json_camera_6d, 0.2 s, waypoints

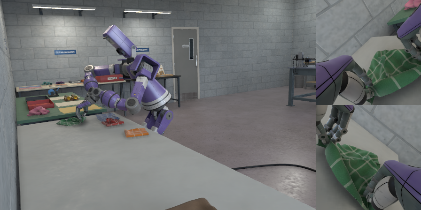R -596 101 2026, 0 99 15, -85 8 -52, 0, tips 11 50 119, 19 51 123, 3 57 125, -13 52 122. L -555 93 1876, -12 98 15, 98 10 15, 0, tips 16 -43 123, 22 -55 125, 4 -52 124, -13 -49 122. Base. Camera 1257, -5 -98 -18
{"right": {"position": [-0.596, 0.101, 2.026], "rotation": [0.531, 0.131, -0.837, -0.847, 0.082, -0.525], "gripper": 0.000, "thumb": [0.011, 0.050, 0.119], "index": [0.019, 0.051, 0.123], "middle": [0.003, 0.057, 0.125], "ring": [-0.013, 0.052, 0.122]}, "left": {"position": [-0.555, 0.093, 1.876], "rotation": [-0.134, -0.170, 0.976, 0.983, 0.101, 0.152], "gripper": 0.000, "thumb": [0.016, -0.043, 0.123], "index": [0.022, -0.055, 0.125], "middle": [0.004, -0.052, 0.124], "ring": [-0.013, -0.049, 0.122]}, "base": [0.000, 0.000, 0.000]}

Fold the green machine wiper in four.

{"right": {"position": [-0.604, 0.079, 2.026], "rotation": [0.524, 0.133, -0.841, -0.851, 0.051, -0.522], "gripper": 0.000, "thumb": [0.019, 0.068, 0.109], "index": [0.020, 0.038, 0.117], "middle": [0.004, 0.046, 0.120], "ring": [-0.012, 0.051, 0.122]}, "left": {"position": [-0.553, 0.081, 1.875], "rotation": [-0.169, -0.176, 0.970, 0.977, 0.098, 0.188], "gripper": 0.000, "thumb": [0.020, -0.071, 0.107], "index": [0.019, -0.035, 0.116], "middle": [0.004, -0.045, 0.120], "ring": [-0.013, -0.049, 0.122]}, "base": [0.000, 0.000, 0.000]}
